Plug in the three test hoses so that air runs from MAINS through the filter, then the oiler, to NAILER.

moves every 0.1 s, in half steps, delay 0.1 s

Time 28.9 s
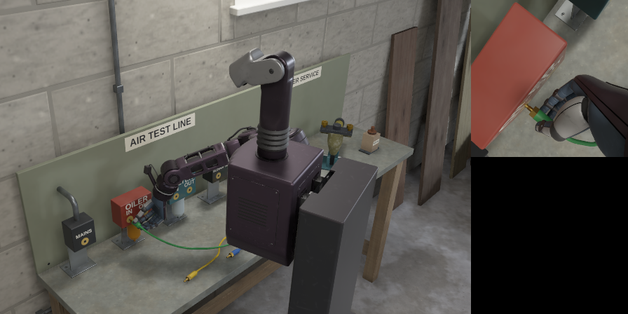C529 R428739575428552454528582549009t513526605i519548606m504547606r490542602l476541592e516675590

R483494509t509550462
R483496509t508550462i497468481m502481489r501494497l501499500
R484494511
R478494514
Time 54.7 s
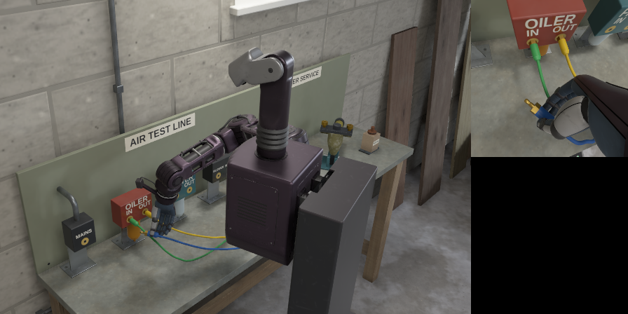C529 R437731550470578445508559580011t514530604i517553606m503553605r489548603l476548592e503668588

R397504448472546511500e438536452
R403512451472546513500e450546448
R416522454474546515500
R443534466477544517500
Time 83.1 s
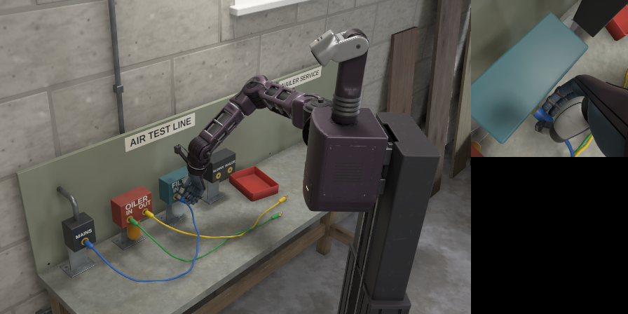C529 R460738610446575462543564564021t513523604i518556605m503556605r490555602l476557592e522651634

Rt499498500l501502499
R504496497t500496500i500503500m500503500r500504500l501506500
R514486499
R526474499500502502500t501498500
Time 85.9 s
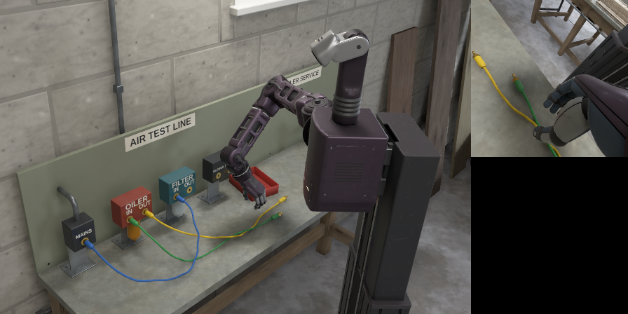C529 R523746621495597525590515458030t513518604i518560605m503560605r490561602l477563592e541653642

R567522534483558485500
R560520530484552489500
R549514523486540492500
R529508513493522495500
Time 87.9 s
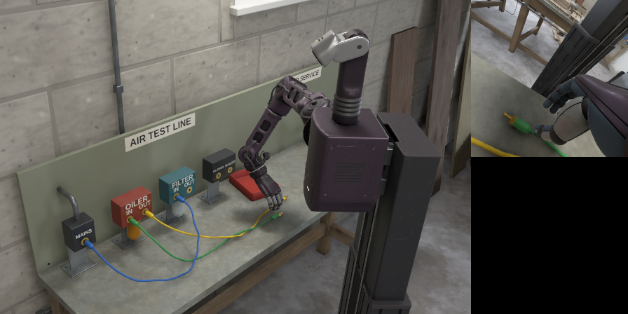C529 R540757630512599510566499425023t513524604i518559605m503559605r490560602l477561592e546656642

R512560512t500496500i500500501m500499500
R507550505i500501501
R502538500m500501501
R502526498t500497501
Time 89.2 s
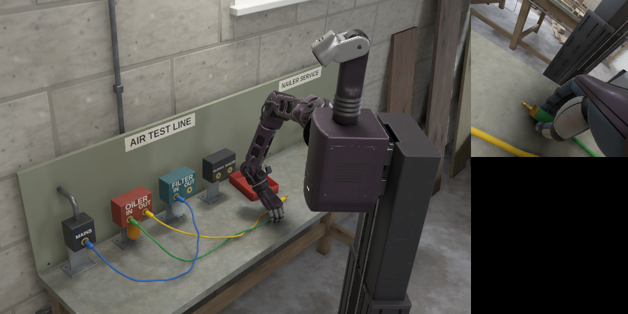C529 R542770631512599509566499424017t513525605i518552606m504557605r490555602l477556592e539665639

Rt500500499i500498499r500496500l500494499
Rt500500499m500495500r500496500l500494499
Rm500496500r500496500l500494500
Rm500496501r500496500
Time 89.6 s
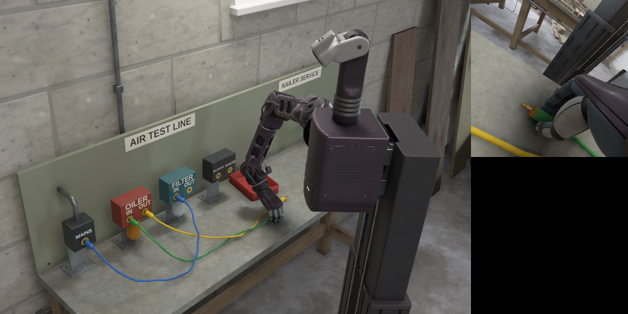C529 R542770632512599509565499424014t513524605i518551606m504552605r490550602l477548591e539665639

Rm500496501r500495500l500496500
Rr500495500
Rt500507499i499495499m499500500r500498500l500501500
R498504502t501515496i499491497m500498499r500499500
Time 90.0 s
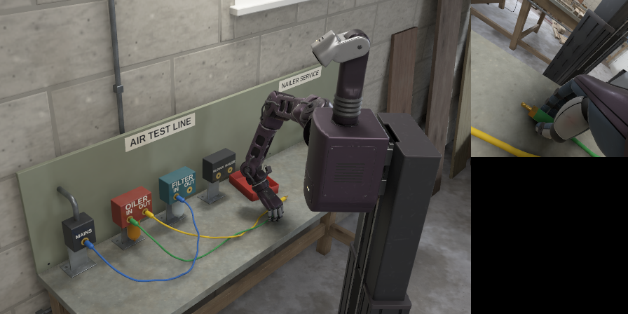C529 R542770631512599509566499424014t513523605i518550606m504549605r490545602l476544592e539665639

Rt502521493i499489496m500497498
Ri500489496m500496499r500499500l501500500
Rl500499500
hold
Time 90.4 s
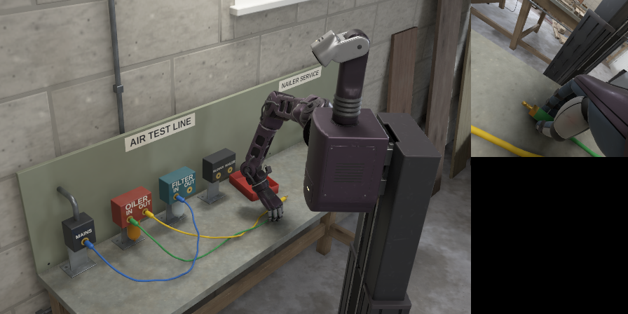C529 R542770632512599510566499424011t513526604i518549606m503550604r490545602l477546592e539665639

Ri499488496m500496499r500498500
hold
hold
R498480500
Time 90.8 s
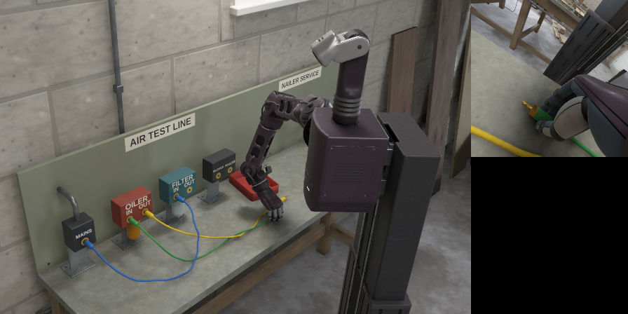C529 R542770632512599510566499424011t513526604i518549606m503549605r489545602l476545592e539665639

R496454499502500500500
R491424494504494501500t501517495i499489496l500499500
R482404489505484503500t501514496i499490497
R470392483507474507500t501515496r500497499
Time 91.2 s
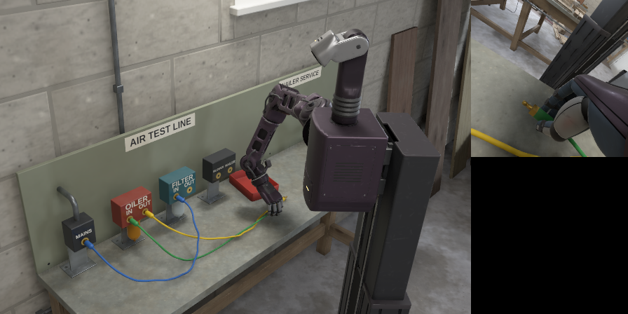C529 R540759632511599512568501427011t513526604i518549606m503550605r489545603l476545592e547655643

R458392479512464510500t501518494i499488496m500495498
R447404477514456512500t501520493i499487495
R436418475513450516500t502521493m501495498
R434444474511450516500m501495498
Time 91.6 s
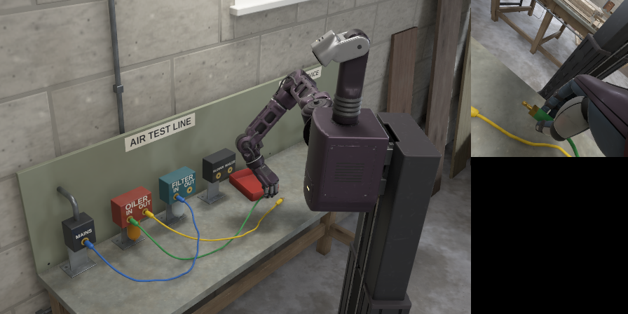C529 R531738628499598521584512448011t513526605i517549606m503549605r489544603l476544592e555648644

R434464474511450518500
R434480474510448519500
R432490472506446521500
R432498472504446522500e458502495
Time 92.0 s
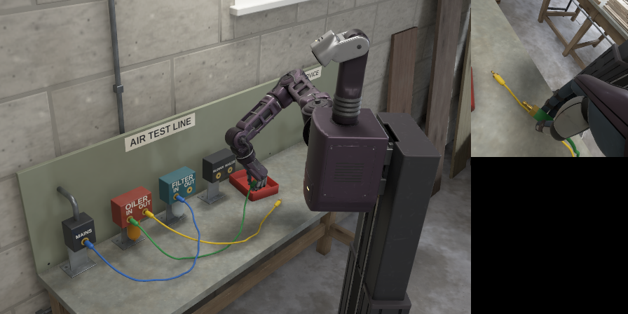C529 R515731623474594523595529487010t513526605i517549606m504549605r489544603l476544592e549649643

R430500474502446522500t501516495i500489497m500496499l500499500e460500493
R430500474500446522500
R430500474498446523500r501497499
R431502476496446523500i499489496m500495498
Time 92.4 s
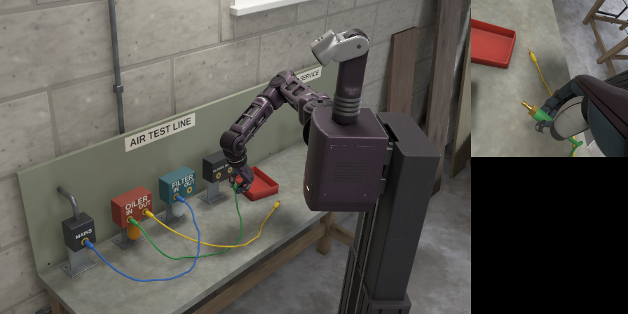C529 R501731618456589511589542520011t513526605i518549607m503549606r489544603l476543592e541649642

R433506478494446521500t501518495i499488496r500496499l501499500
R435512479492446522500t501520494i499487495m500494498r500496499
R438520481489446520500t502522493i499487495
R450532485489452518500t502523492i499486495m500494498
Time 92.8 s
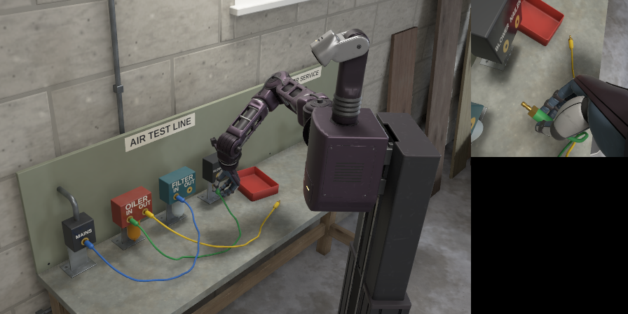C529 R487733613443581487568556548011t513525605i518548606m503548606r489544603l477542592e538650641

R466540490488460514500l500499500
R483532495492474510500m501494497
Rt502524492r501495498
R502502498t502522492
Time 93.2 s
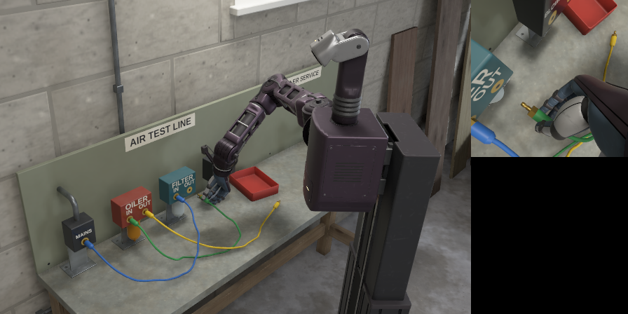C529 R480739611442574467549564559010t513525605i519548607m503548606r489543603l477541592e537652641

Rt501519494i498489496m500495498r501496498
hold
R496498503500500498500
R486496515497498496500
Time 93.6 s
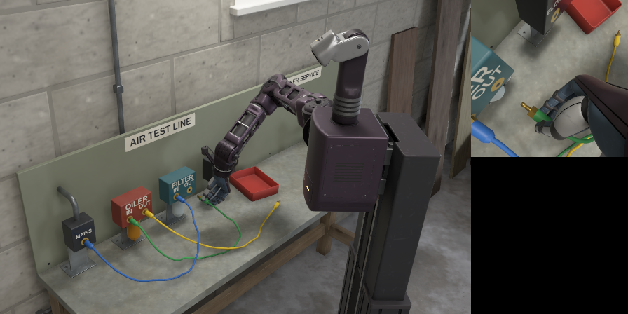C529 R480739611442574467549564559011t513524606i518548607m503547606r489542603l477541592e537652641

R478494524495498495500
R478494524497500494500
R483496517497500496500e489492498
R491498508
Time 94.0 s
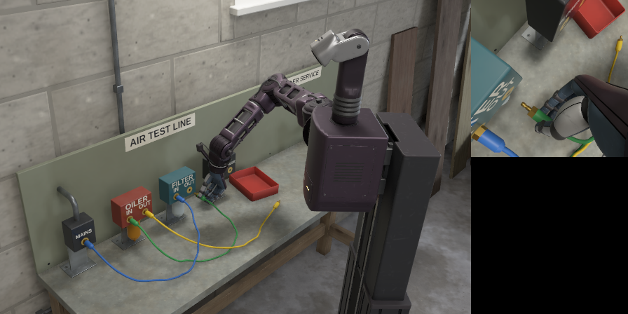C529 R476739615444575465551564558011t513524606i518548607m503547606r489542603l477541592e536651640

hold
hold
hold
hold
R495498505504498501500
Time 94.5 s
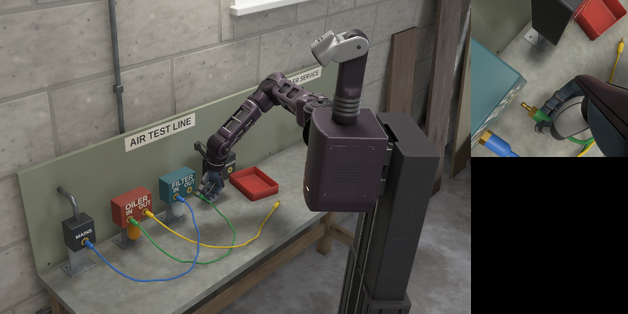C529 R476739616445575464550565557011t513524606i518548607m503547606r489543603l477541592e536651640

R488498510507498505500
R484500513
R486500513
R491498508
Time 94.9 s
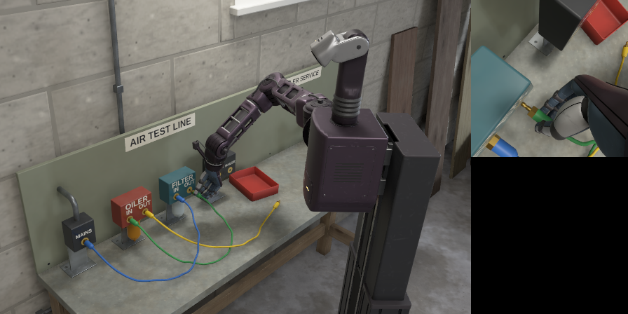C529 R473739619443575466549564560011t513524606i518548607m503548606r489543603l477541592e535651640

hold
R498498500t501520494i499488496
Rt502522493i499487495m500495498
Rt502524492i499486495m500494498
R496500501t504537482i499479490m501490495r501495498
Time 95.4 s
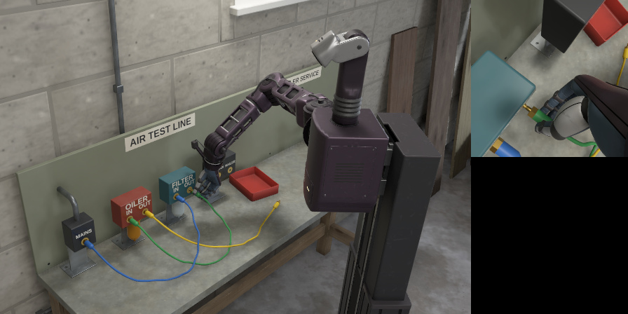C529 R472739619443575466549564560010t513524606i518548607m503547606r489543603l477541592e534651640

R491498506t508549467i498470483m501485492r502493496
R487498508t509552461i498467480m501484491r502492496
R485496509t509552460m500484491
R485498507l500499500
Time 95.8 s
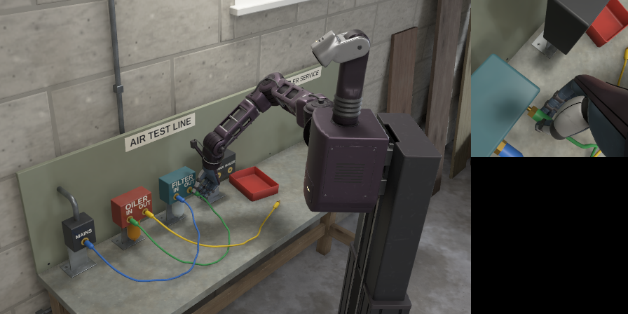C529 R471738620444575466549564560009t513526605i517548607m504547606r490542602l477541592e534651640

R482496511t509552460i497466480m499483491
R480496514
R476496515
R473498517
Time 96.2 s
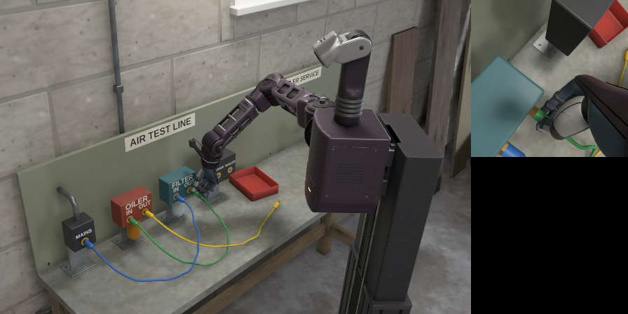C529 R470738621444575465549564560009t513527605i517548607m504548606r490542602l477540592e533651639

R471498518
R474494515
hold
hold
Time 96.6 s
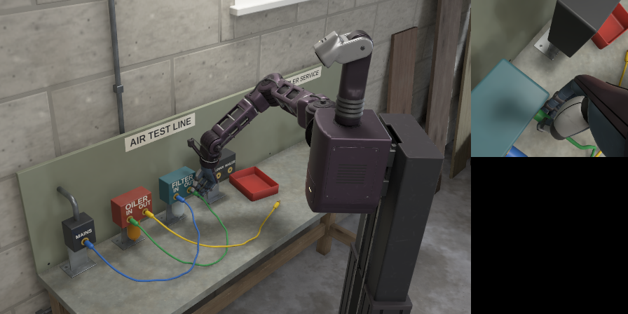C529 R470738621445576465549563560009t512527605i517549607m504548606r490543603l477540592e532651639

R483496509
R492498503
R500500500
R506502497t509551463i497466481m501482490
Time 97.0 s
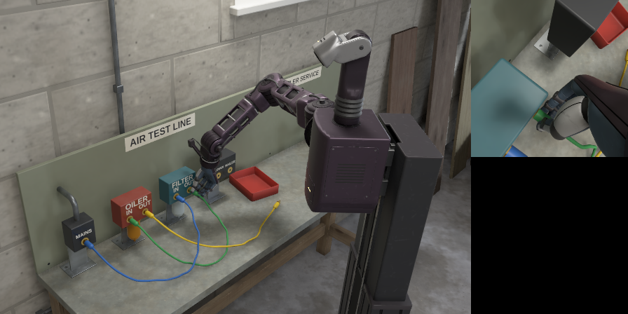C529 R470738621444575466549564560009t513527605i518548607m504548606r490543603l477540592e533651639

R505502495t506544474i498474487m500488493r500497497l499504500
R505500495t501520493i500496497m500500497r500508500l498509501
Rt500498499i500509499m500508499r500512500l499519501
Rt499495499i500511499m500509499r500510499l500514500
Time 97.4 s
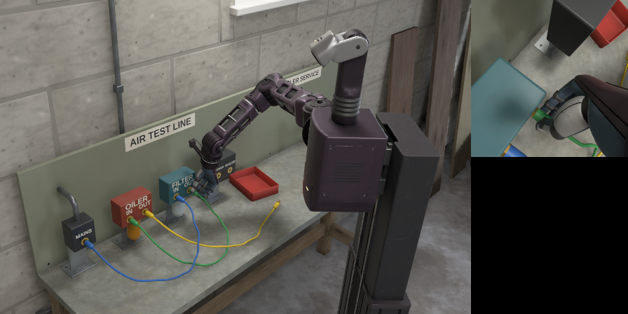C529 R470738621443575466548564560012t513527605i518551607m503551605r490549602l475549593e534651640

Rt499494500i499507498m501508500r500509500
Rt499495500i500503499m501504500r500505500l501503499
Rt500499500i500499499m501500500
R502498498t500497500i500503500m500503500r500504500l501505500
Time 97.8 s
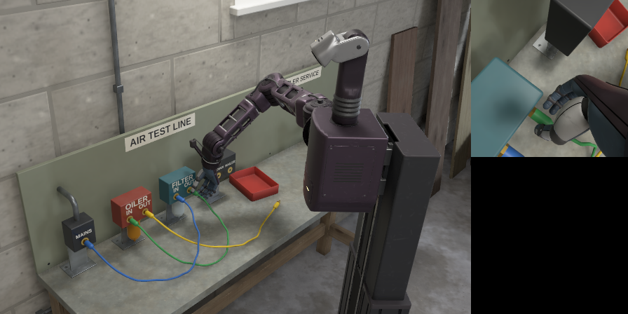C529 R471739621443575466549564560024t513521604i518557605m504557605r490558602l476559592e534651640

R512486500
R526474497502500502500r500503500
R542468476505504505500
R548468451508508509500
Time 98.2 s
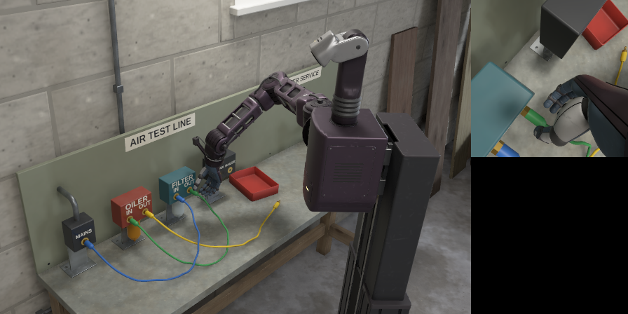C529 R476735620442575468548563560030t512519604i518561605m503561605r490561602l477563592e540650642

R543472437508510509500
R535478439506510509500
R519488462503506506500
R507496484
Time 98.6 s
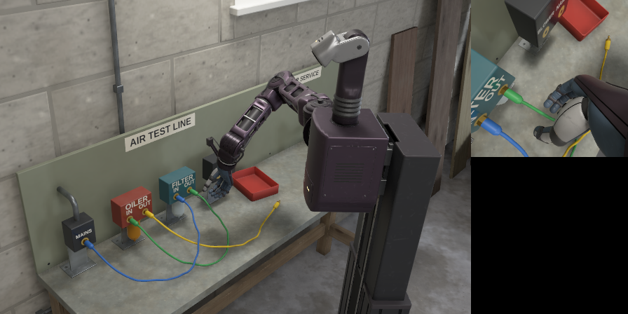C529 R483730609436572475548564560030t512519604i517561605m503561605r490561602l477563592e542650642

R502500498500500500500
hold
hold
hold
R524508510505514493500
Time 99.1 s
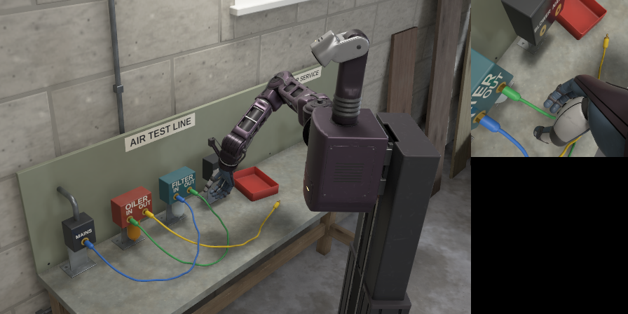C529 R483730609436572475548564560030t512519604i517561605m503561605r490561602l477563592e542650642

R551516525512530486500
R574524535512544477500
R583528542511552473500
R588530547511556470500
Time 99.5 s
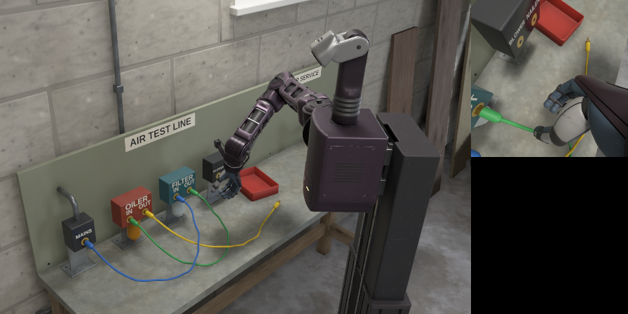C529 R494734615441581494568553550030t512518604i517561605m503561605r490561602l477563592e543651642

R586530549508556468500
R586530549504556467500
R584528548500556467500
R584528548496556468500
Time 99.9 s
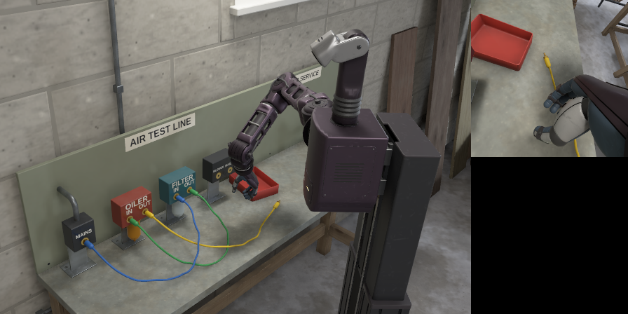C529 R515741628467592519594531514030t512518604i517561605m503561605r490561602l477563592e547651643

R582530550492556469500
R582530550491556471500
R580528550489556472500
R569524544488548478500
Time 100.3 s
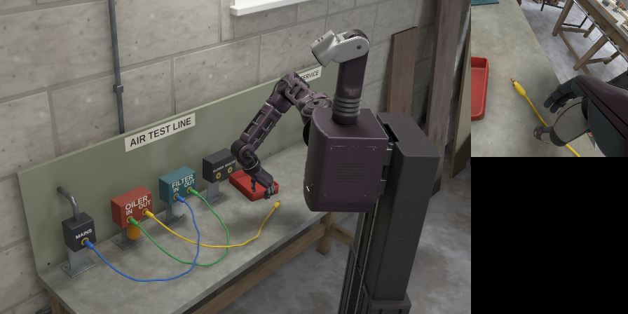C529 R532747637493597521597512478030t512518604i517561605m503561605r490561602l477563592e550651643

R555520535487538484500
R534512520492524491500
hold
hold
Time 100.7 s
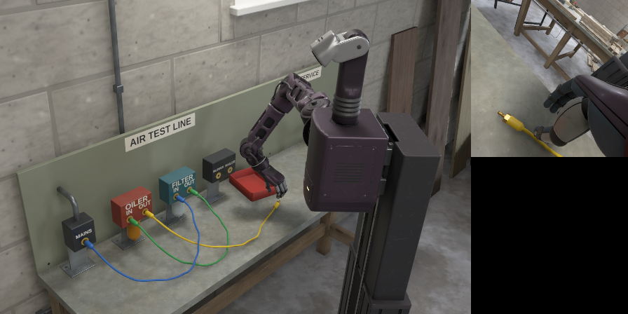C529 R542751644506599514590500456030t512518604i517561605m503561605r490561602l477563592e551652643

hold
R504520509500498498500t500503500r500498500l500498500
R508544521t501509499i500497500m500498500
R509560525t500504500i500499500m500499500
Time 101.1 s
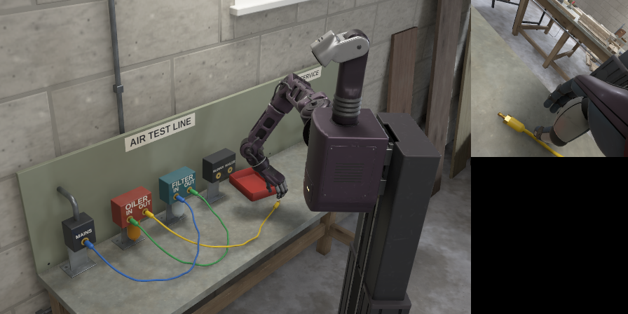C529 R542754645507599514590500456028t513520604i517561605m503561605r490560602l477562592e547655643

R508562521t501509498i500496499m500497499
R505554513t500496500i500499500m500499500
R503542506i500500501
R500530500i500501501
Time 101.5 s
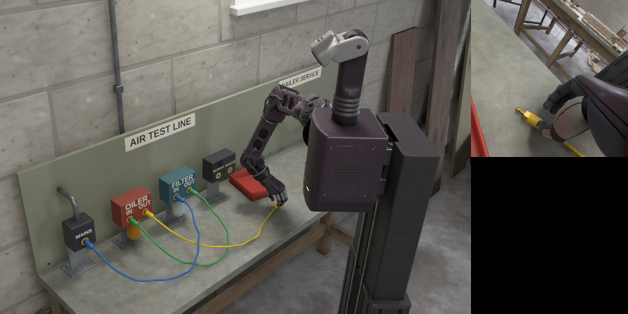C529 R544766649507599514590499456021t513525604i517558605m504559605r490559602l477561592e540663639

R500522498
R499512496
hold
hold
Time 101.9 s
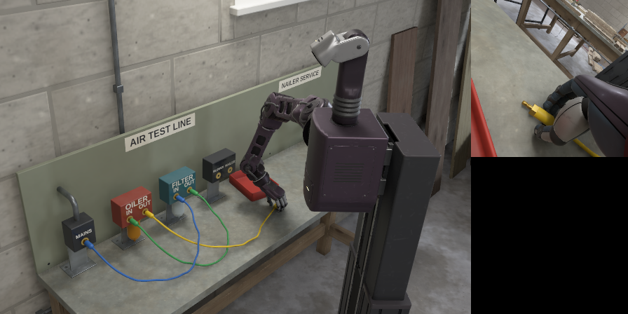C529 R544770649507599514590499456025t513520604i517559605m504558605r490559602l477561592e539666638

Rt500504501i500494500m500496501r500495500l500496500
hold
Ri500494500r500495500l500496500
R498502498t500505500i500494500m500495500r500495500l500494500
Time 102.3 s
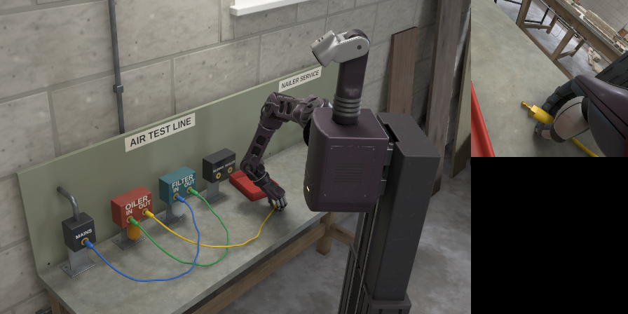C529 R544770649508599514590499457018t513524605i517553606m504556605r490554602l477557592e539666638

Rt500506500i500494500m500495500r500495500
Rt500506500i500494500r500495500l500494500
Rt500500499i500499499m500496500r500495500l500494500
Rm500495500r500495500l500494500
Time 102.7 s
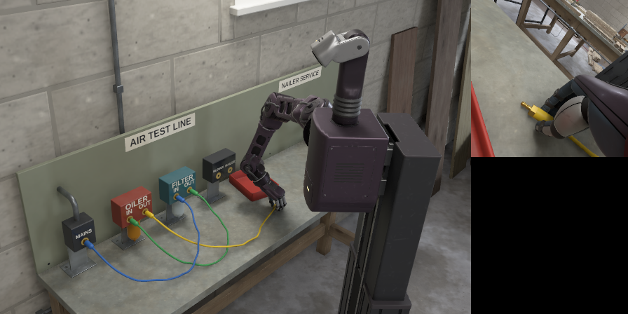C529 R544770649508599514590499456013t513526605i518551607m504552605r490548602l477550592e539666638

Rt500507498i500494498m499500500r500495500l500495499
Rt501515497i500490498m500499500
Rt501521494i499487497m500498499
Rt502523492i499487495m500497498
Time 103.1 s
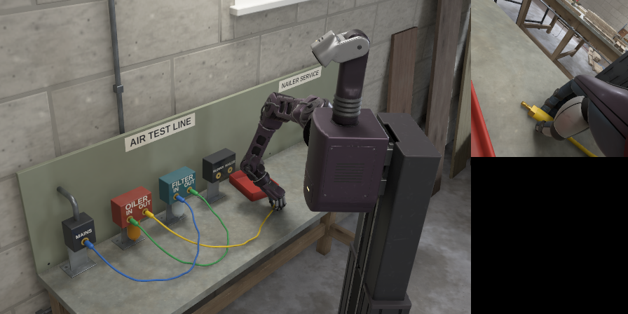C529 R544770649507599514590499457011t513526605i518550606m504551605r489545603l477545591e539666638

hold
Ri499486495
Rm500497499
Rr500497499
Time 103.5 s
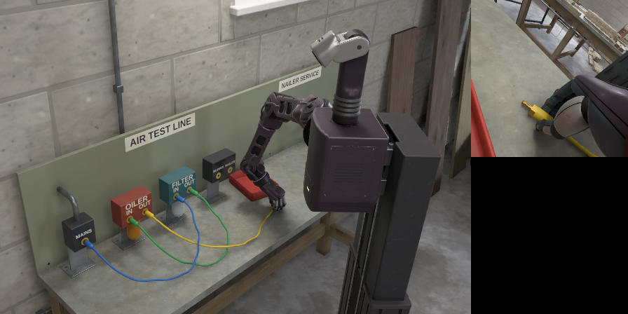C529 R544770649507599514590499457011t513527605i517550607m503550604r489545603l477545591e539666638

hold
hold
R498480498
R498452498
R493420497503492504500
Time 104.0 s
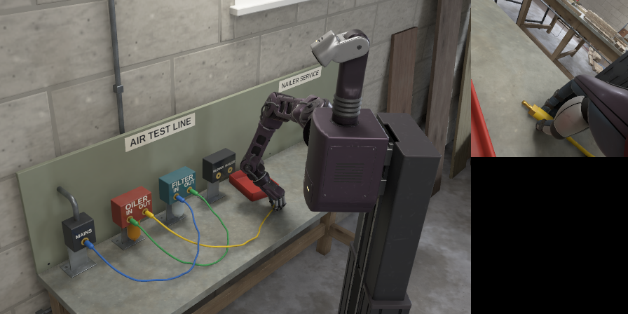C529 R544767649507599514590499457011t513527605i517550607m503551605r489545603l477545591e541662640

R489402494506482509500
R480390493507470515500
R474390493508460519500
R468404494508452523500
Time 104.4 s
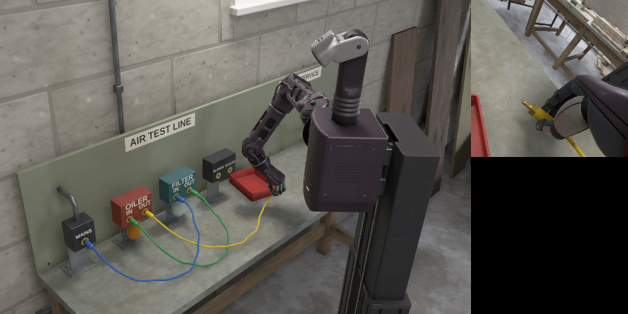C529 R540747649497598518595508471011t513527605i517550607m503551605r489545603l477545591e558648644

R464424494507448527500
R464448494503448528500
R464466494499448529500
R462480495497448527500
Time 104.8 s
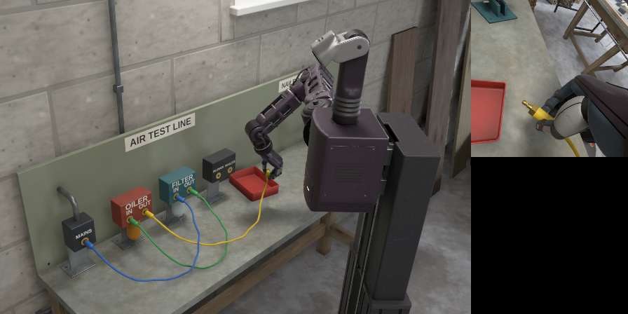C529 R533733648472595515596527507011t513527605i517550607m503551605r489545603l477545591e571641643

R463490497495448527500
R463498497493448528500
R465504496491448526500
R463512497488448525500
